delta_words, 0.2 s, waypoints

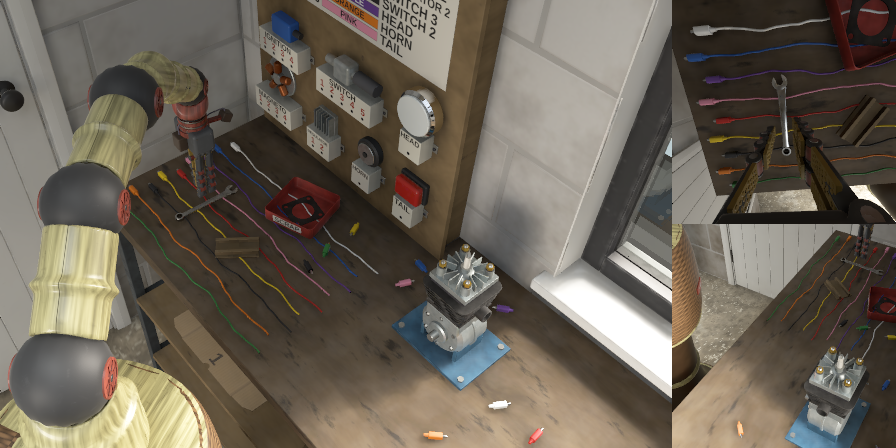R -295 1229 1276, -1 100 0, 61 0 -79, 28. Base. Camera 1306, 1 73 68, 100 -2 0

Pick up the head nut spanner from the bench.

R left 3 down 1 away 3 ccw 2 B500500500
